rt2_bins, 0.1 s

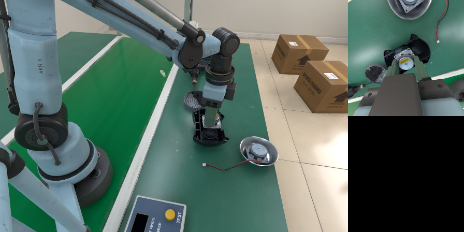R 377 -69 82, 0 0 -100, -83 -56 0, 44. Camera 67 -346 458, 40 61 -68, 83 -55 -1

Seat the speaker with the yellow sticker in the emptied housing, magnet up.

0 129 128 123 128 128 128 170
